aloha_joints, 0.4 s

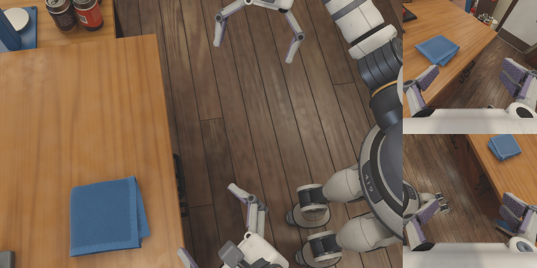R joints 146 61 107 96 128 101 -10, 344 -218 1158, 27 50 -82, 90 -43 3, 120. L joints 118 47 117 100 -72 -66 -166, 472 69 1117, 40 -74 -54, -77 -59 23, 120. Torso joints 405. Camera 502 186 1769, -6 -39 -92, -99 15 0
[2.066, 0.817, 2.044, 1.737, -1.264, -1.145, -2.902, 1.00, 2.547, 1.058, 1.867, 1.679, 2.240, 1.764, -0.170, 1.00, 0.405]

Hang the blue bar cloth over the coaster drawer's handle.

[2.044, 0.626, 1.909, 1.488, -1.522, -1.015, -2.906, 1.00, 2.546, 1.059, 1.867, 1.679, 2.241, 1.763, -0.170, 1.00, 0.405]
